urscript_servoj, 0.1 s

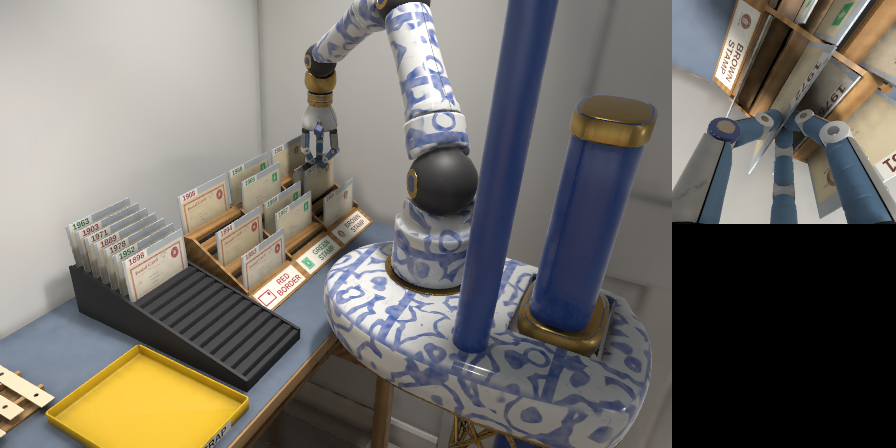R joints 48 38 16 90 -13 53 -27, 476 -310 175, 1 -3 -100, 100 0 1, 0, tips 0 -10 146, 5 3 147, -6 4 146. Torso joints 579. Base. Camera -192 815 704, 42 -77 -47, -87 -49 3
servoj([0.8309, 0.6566, 0.2828, 1.5626, -0.2313, 0.9298, -0.4679])
rq_move(255)
set_thumb([0.000, -0.010, 0.146])
set_index([0.005, 0.003, 0.147])
set_middle([-0.006, 0.004, 0.146])
set_torso([0.579])
set_base([0.000, 0.000, 0.0000])

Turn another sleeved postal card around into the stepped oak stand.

servoj([0.8575, 0.6863, 0.2988, 1.5378, -0.2067, 0.9304, -0.5007])
set_thumb([0.000, -0.002, 0.142])
set_index([-0.006, -0.004, 0.139])
set_middle([0.004, -0.002, 0.140])
set_base([0.000, 0.000, 0.0003])
